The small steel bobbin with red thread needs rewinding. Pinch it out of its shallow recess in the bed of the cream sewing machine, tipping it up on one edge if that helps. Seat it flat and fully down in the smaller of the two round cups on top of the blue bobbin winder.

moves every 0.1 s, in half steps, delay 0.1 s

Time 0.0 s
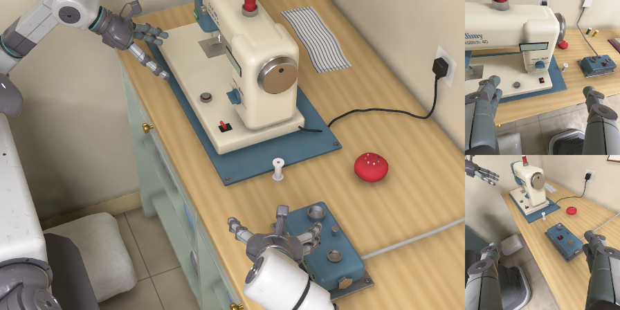C546 R515769457505553584599508489126t500425646i512574647m488574647e467797351 L456781592577564504512492401126t500575645i512426647m488426647e344807604

R498498499 L498498499
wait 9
R498504499 L498504499e495498503
R500520500e504520501 L498520499e490504506
R500540500e506538500 L500540500e490522508
R500552500499500502500e506552500 L502550501e496538507
R500550500e506554500 L500550500500500500500e501548504
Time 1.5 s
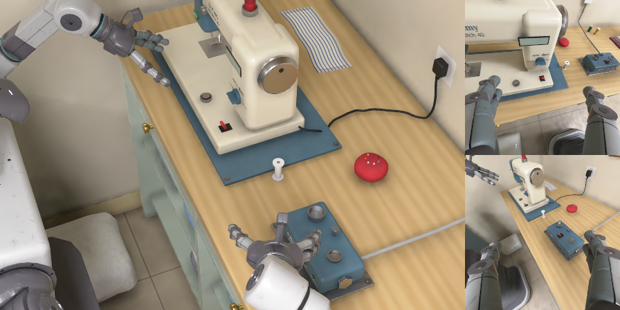C546 R516776457505554584599508489126t500425646i512574647m488574647e467801350 L456788592576564504512492401126t500575645i512426647m488426647e342809605

R497542497e506550500 L496542499e505548504
R493528496501500498500e510544501 L494528498e509542507
Re510530501 L493512496e509526507
R492496498501500498500 Le505508505
L494492498
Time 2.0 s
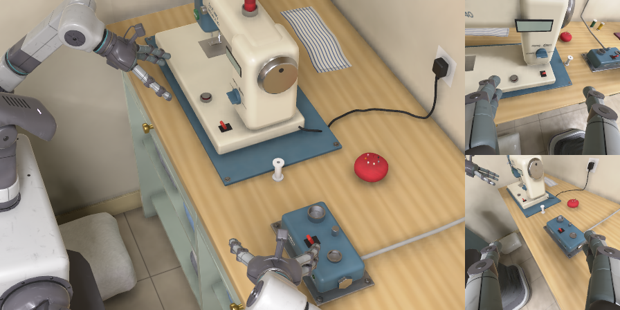C546 R516784457505554584599508489126t500425646i512574647m488574647e469813350 L457797592576564504512492401126t500575645i512426647m488426647e343821606

hold
L498500499
Lt500499500i500501500m500501500
L504512509501498502500t500494500i500506500m500506500
L510528524503494505500t500488500i500512500m500512500
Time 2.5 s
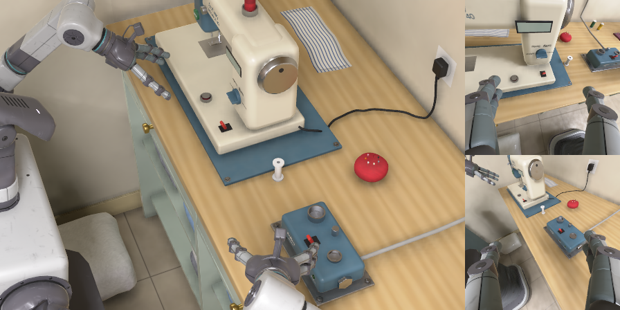C546 R515784457505554584599508489126t500425646i512574647m488574647e469813350 L456796592576564504512492401126t500575646i512427647m488427647e343821606

L518550538505490512500t500488500i500512500m500512500
L523566550508486517500t500490500i500511500m500511500
L525568551511482522500t500493500i500511500m500511500
L525562544512480524500t500495500i500511500m500511500
L520544533511482522500t500495500i500511500m500511500
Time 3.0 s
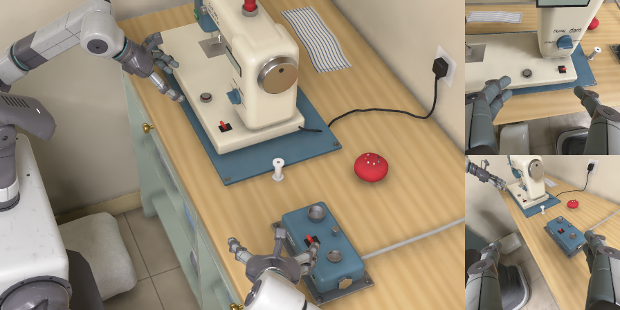C546 R515784457505554584599508489126t500425646i512574647m488574647e469813350 L462812604565574517524501403098t500559646i512444647m488444647e342815608

L511528522508486517500t500494499i500511498m500511498
L506520514507490512500t500493500i500511494m500511494
L503518513506490510500t500492500i500512489m500512489e498330501
L500516515504490509500t500491499i500513486m500513486e509344490
L508524508503492511500t500491495i500511489m500511489
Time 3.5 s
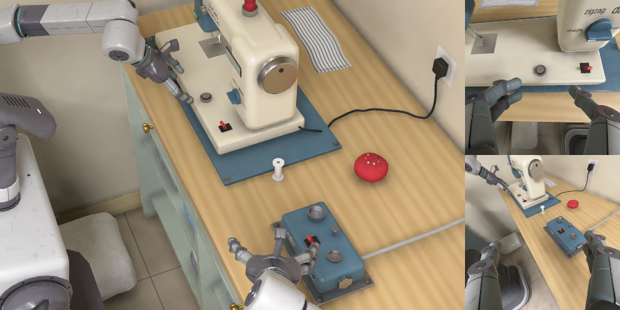C546 R515784457505554584599508489126t500425646i512574647m488574647e469813350 L465820610552581529535512407070t500550646i512463639m488463639e342780613

L515524514506492510500t500491492i500510494m500510494
L511524511504494507500t500491489i500510498m500510498
L505510504t500488487i500511499m500511499
Lt500490491i500506500m500506500
Lt500492495i500505500m500505500
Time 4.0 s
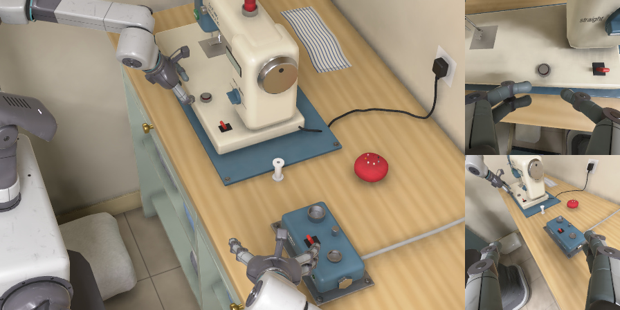C546 R516784457505554584599508489126t500425646i512574647m488574647e469813350 L468825612545583534539517409037t500533632i512479631m488479631e350760611

Lt500494499
Lt500494500
Lt500492500
hold
Lt500495500
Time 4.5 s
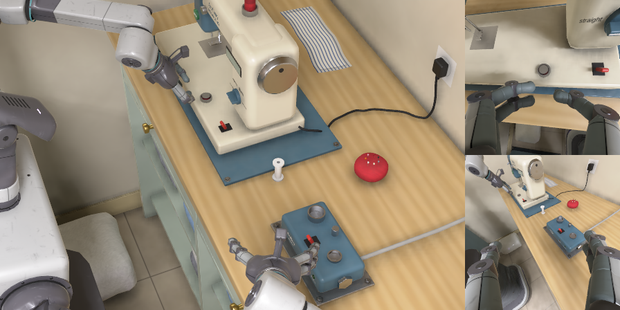C546 R515784457505554584599508489126t500425646i512574647m488574647e469813350 L468825612545583534538516409024t500523629i512482631m488482631e350760611

L494494500t500499499i500502499m500502499
Lt500499500i500501500m500501500
Lt500499499i500502499m500502499
L496498499t500499500i500499500m500499500
Li500499500m500499500
R499498498
hold
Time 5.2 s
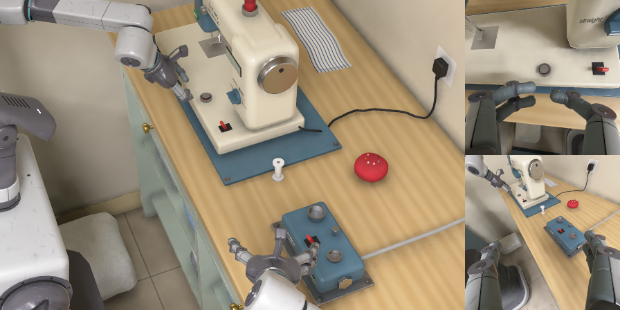C546 R515784457505554584599508489126t500425646i512574647m488574647e469813350 L467825613545583534538516409020t500519629i512482630m488482630e349761611

hold
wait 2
L514504508496500505500
L532512519491500510500
L546520523487502517500
L549524524484502520500
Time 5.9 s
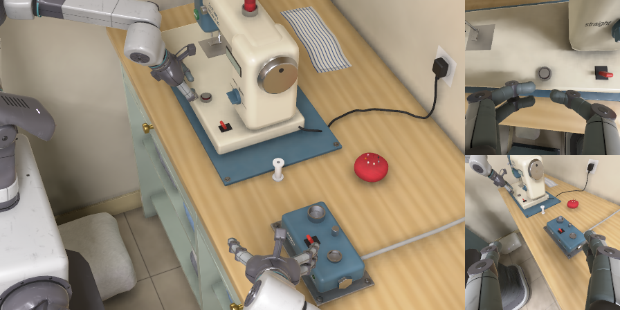C546 R515784457505554584599508489126t500425646i512574647m488574647e469813350 L471827615541586530538515409020t500519629i512482630m488482630e355756610

L542526520484502519500
L531528517488502513500
L516524511492502508500
L507520504
L500516500498500501500
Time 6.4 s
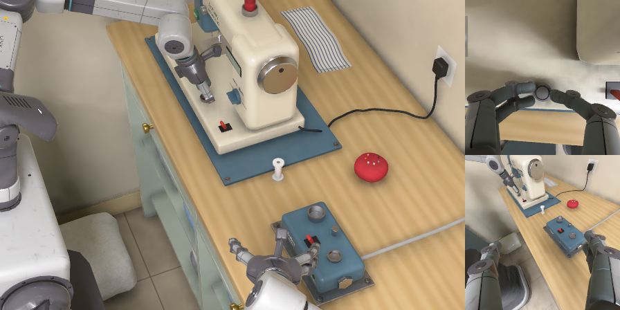C546 R515784457505554584599508489126t500425646i512574647m488574647e469813350 L480834619528594520534509407020t500519629i512482630m488482630e372752610

L498512499
L498508499
L498506499
hold
L496502499m500500501
hold
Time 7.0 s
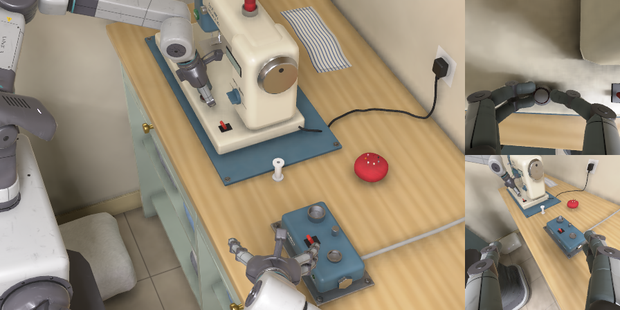C546 R515784457505554584599508489126t500425646i512574647m488574647e469813350 L481837619528594519534509407020t500519629i512482630m488482630e374753610

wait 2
Lt500495500i500505500m500504501
hold
Lm500504501
Lt500501500i500505500m500499501
Lt500502500i500505500
Li500505500
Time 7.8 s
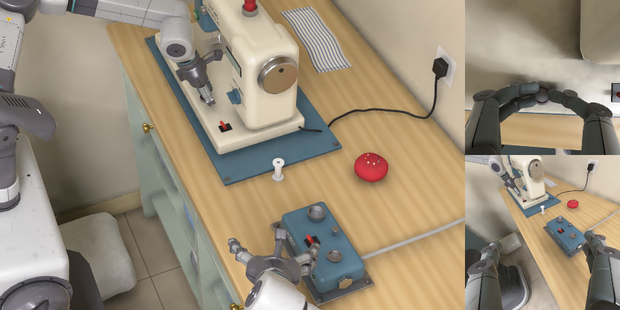C546 R515784457505554584599508489126t500425646i512574647m488574647e469813350 L480837619528594519534509407013t500516629i512488630m488484630e374753610

Li500505500
Li500505500
Lt500499500i500500499
Lt500496499i500501499m500501500
Lt500495498m500502500
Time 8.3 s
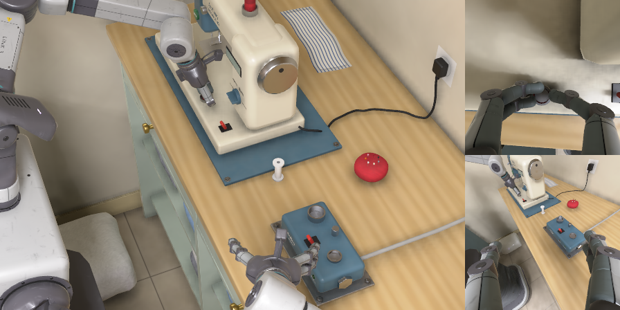C546 R515784457505554584599508489126t500425646i512574647m488574647e469813350 L480837619528594519534509407011t500517629i512493630m488484629e374753610

hold
L496498499t500497499i500501500
L496492499
L496486501i500501500m500503500
L498480501
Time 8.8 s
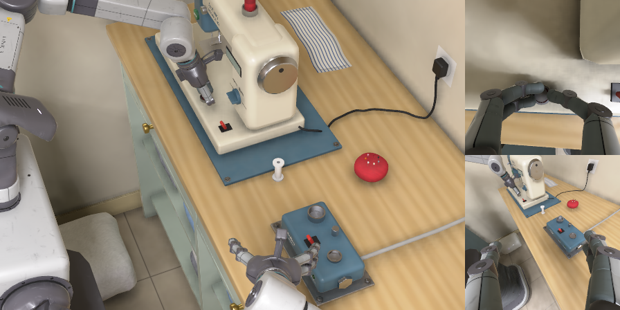C546 R515784457505554584599508489126t500425646i512574647m488574647e469813350 L480837619528594519534509407009t500515629i512494630m488483630e374753610

L496474499t500499500
L495472496
L493470494
L491470493t500498499
L491476493
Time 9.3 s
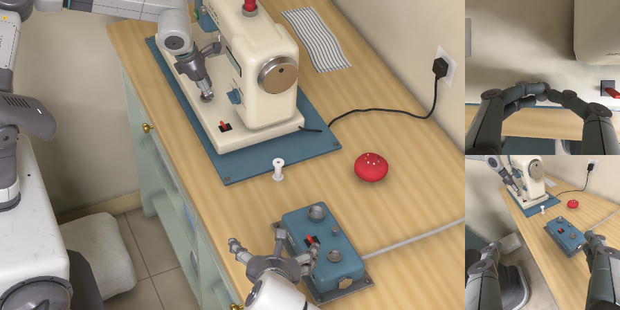C546 R515784457505554584599508489126t500425646i512574647m488574647e469813350 L480830619528594519534509407009t500515630i512495629m488484631e372751609

hold
hold
hold
hold
hold
L479492492505510491500
